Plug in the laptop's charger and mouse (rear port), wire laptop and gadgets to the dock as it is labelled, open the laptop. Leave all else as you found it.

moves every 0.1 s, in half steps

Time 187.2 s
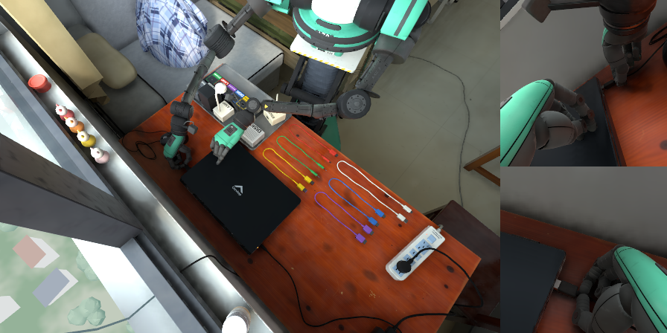C566 R429719345526591469424499435000t518536606i519551608m507544568r490541561l478540555e461671457 L462710356469590470563543564000t514444621i525454619m504456618r487449622l472410609e577670380

hold
R497502497
Lt496511504
hold
R497504497
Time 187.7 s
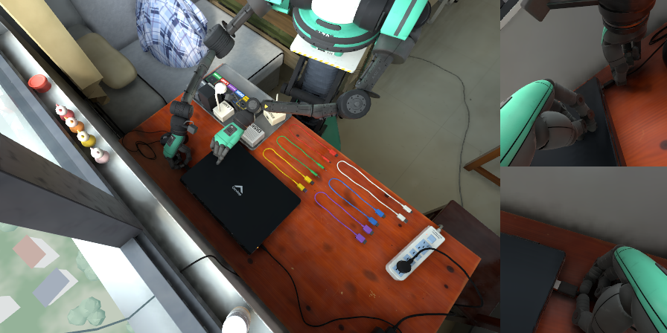C566 R429718345526591469424499435000t518536606i519551608m507544568r490541561l478540555e461671457 L462710356469590470563543564000t514444621i525454619m504456618r487449622l472410609e577670380

hold
hold
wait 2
L501536496
L501540496m495492506
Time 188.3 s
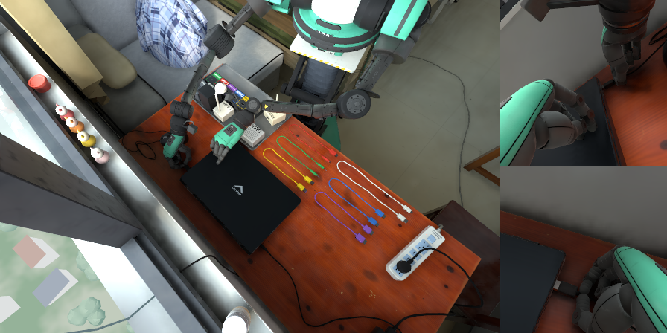C566 R429718345526591469424499435000t518536606i519551608m507544568r490541561l478540555e461671457 L462710356469590470563544564000t514444621i525454619m504456618r487449622l472410609e577670380

R497504497
Lt497510504
hold
hold
R500504494 Lt500491494i500506499m497497504l501501500
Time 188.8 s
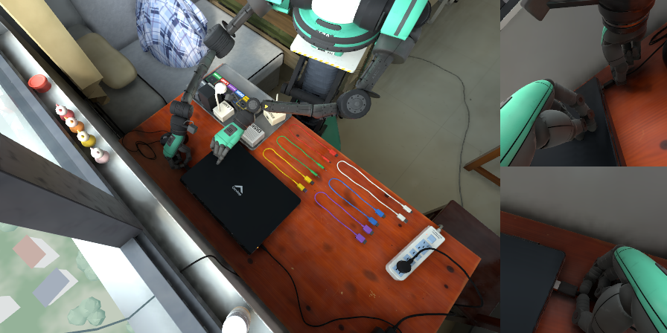C566 R429718345526591469424499435000t518536606i519551608m507544568r490541561l478540555e461671457 L462710356468590470563544564000t514444622i525454619m504456618r487448622l472410609e577671380

R500504492 Lt504473479i498514495m498502501l501502501
R503504490 Lt507466468i496520491m499507499l501503501
R505506491 Lt507475475i497520490l500503501
R507506490 Lt508481481i500521488m500507497
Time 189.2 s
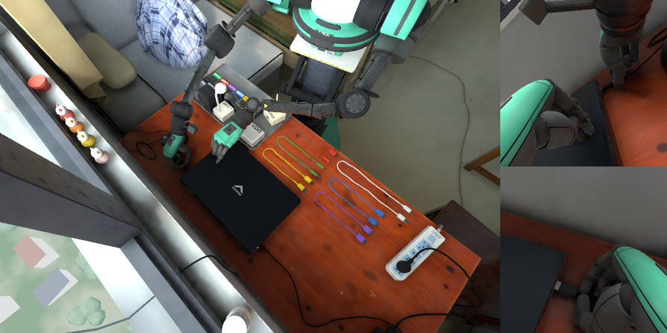C566 R430718345526591469424499435000t517536606i519551608m507544568r490541561l478540555e461671457 L461709357468590470563544564000t514431612i520457620m505459618r487449622l472412610e577670380

R508506488 Lt507482484m499504499l501501500
Ll501500500
Lt504483487i499519489m499502500
Lt502488492i500515491m498499501
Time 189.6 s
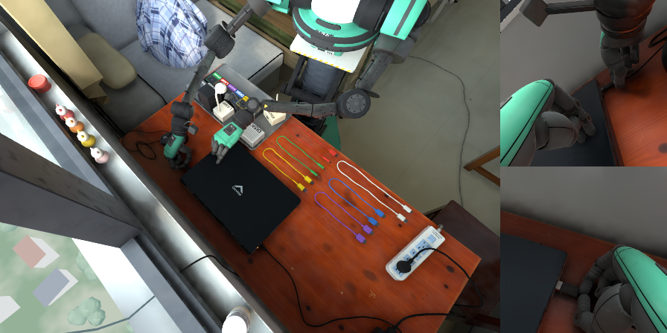C566 R430718345526591469424499435000t516536606i519551608m507544568r490541561l478540555e461671457 L461709357468590470563544564000t516432612i521457621m505460618r487449622l472413610e577670380

Lt501494497i501512493m497497501l501499500
Lt500500502i501508495m496495502l500498499
R508504488 Lt501507507i504503498m496494504
R510504487 Lt501514510i506499500m496491505l500497499
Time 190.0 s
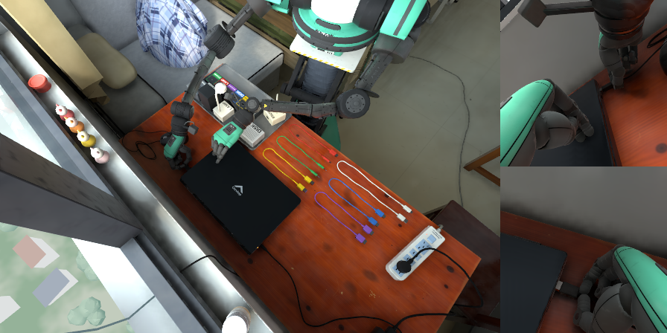C566 R430718345526591469424499435000t516536606i519551608m507544568r490541561l478540555e461671457 L461709357468590470563544564000t511431613i520457619m504458618r487449622l472414610e577671380

R513504485 Lt500522511i506496501m495490505
R515504484 Lt497524509i502494502m495490506
R515502484t502506498i501495497m500500499r500501498l500500499 Lt497517505i502496502
R518502483i501494496m500501498l500501498 Lt497512504m496492506
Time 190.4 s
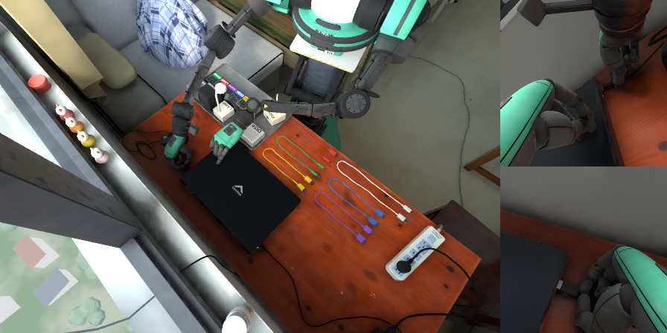C566 R430719345526591469424500435000t516537606i519551608m507544568r490541560l478540555e461671457 L462710357469590470563544564000t514444620i524455619m504456618r487448622l472412610e577671380

R519502481t502507497i501493496r500501498
R521502479 Lm496492506
R522502477t502508496i502492495m500500498r500501498l500501498
R524502476
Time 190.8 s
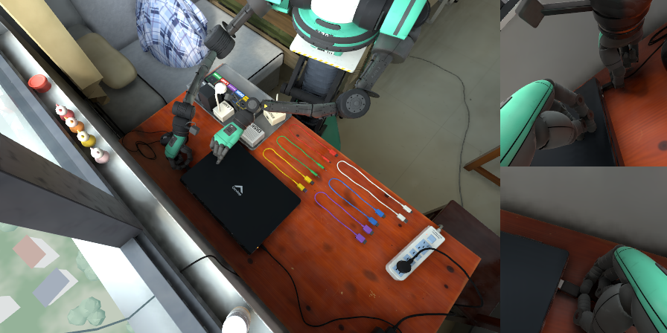C566 R431719345525592469423499436000t516537606i519551608m507545566r490542558l478541553e461672457 L462710357469590470563544564000t514444621i524455619m504456618r487448622l472412609e577671380

R524502476
R527502475m500501498r499500498 Lt496511504
R527500473
R530500472
